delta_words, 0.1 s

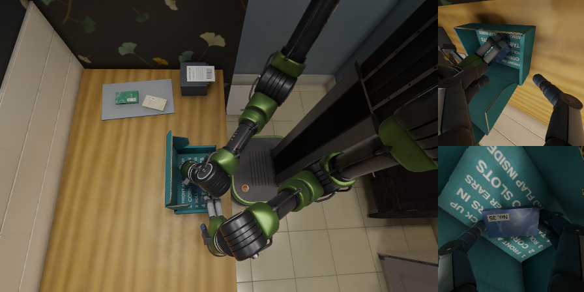R -32 796 148, 1 100 0, 82 -1 -57, 86, tips 0 -51 145, 12 52 146, -12 52 146. L 7 679 24, -30 82 49, -10 48 -87, 75, tips 0 47 145, 12 -45 146, -12 -45 146. Base. Camera 1675, 6 94 33, 100 -7 0

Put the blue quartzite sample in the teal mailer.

R down 1 away 1 tipaway 0 open 6t500496500i500504500m500504500 L right 0 tipaway 0 open 1t500500500i500500500m500500500 B500500500
